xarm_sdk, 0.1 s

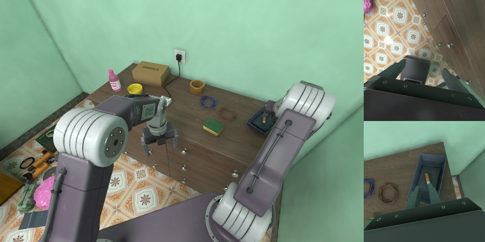R 425 -624 108, 43 -28 -86, -64 -76 -7, 24. L 403 -59 101, 0 0 -100, 0 -100 0, 110. Camera 16 -27 727, 62 -20 -75, -31 -95 0
right.set_servo_cartesian([424.9, -624.0, 108.0, -175.2, -30.8, -42.7])
right.set_gripper_position(188)
left.set_servo_cartesian([403.1, -58.8, 101.5, -179.9, 0.1, 0.0])
left.set_gripper_position(850)

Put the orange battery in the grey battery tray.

finish()
